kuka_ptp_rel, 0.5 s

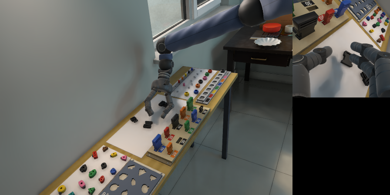R joints 59 41 -76 54 -74 38 52, 809 -302 64, -16 78 -61, 76 49 43, 39, tips 0 -32 177, 15 30 178, -15 30 179. Torso joints 869. Base. Camera 304 387 691, 53 -66 -53, -83 -54 -16

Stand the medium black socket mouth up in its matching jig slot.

PTP_REL {A1 7.39, A2 -13.56, A3 -28.30, A4 -24.30, A5 -2.57, A6 31.32, A7 -4.60}
GRIP(39.2)
SET_torso({t1 -0.9})
